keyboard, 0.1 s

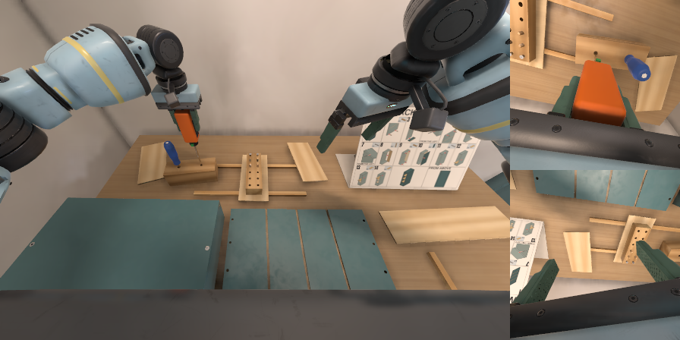R 197 238 285, -6 99 16, -94 -1 -35, 110. L -207 320 445, -1 100 3, -100 -1 -4, 42. Base. Head 0 50. Camera 565, 0 77 64, 100 0 0

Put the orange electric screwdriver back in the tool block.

L> f6 x10
